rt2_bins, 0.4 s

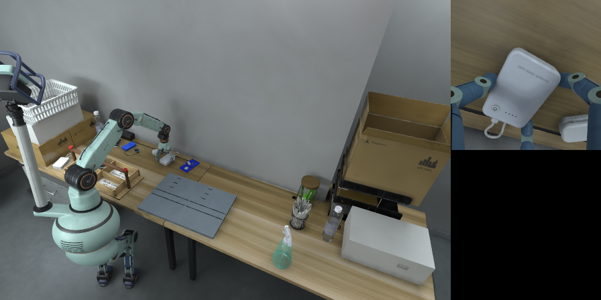R 487 -306 35, 1 0 -100, 52 85 1, 85, tips 0 -49 147, 44 26 146, -43 27 147. Base. Camera -1105 -770 1329, 80 2 -60, 6 -100 4

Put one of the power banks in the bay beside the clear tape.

0 117 150 163 128 134 96 129 128 128 128 128 128 128 128 128 128 128 128 128
